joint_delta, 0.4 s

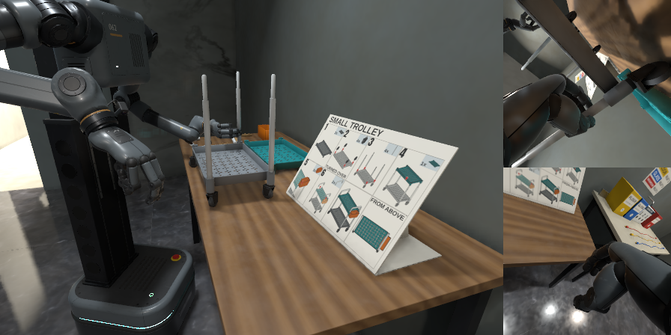R joints -43 67 10 130 31 -48 50, 395 -449 174, -1 0 -100, 97 -26 -1, 50, tips 17 13 123, 27 80 125, 6 80 125, -13 40 66. L joints -36 12 -8 102 -41 37 -47, 442 242 145, 98 17 5, -17 99 1, 10, tips 16 -36 123, 25 -62 124, 6 -63 124, -13 -42 57. Torso joints 695. Base. Camera 707 -908 413, -17 92 -35, 98 18 0

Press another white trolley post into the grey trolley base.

R506502496498500497502499t500500500i500500500m500500500r500501499 L509517483480542491467490t506467483i498518493m500516492r500499500 B500500500
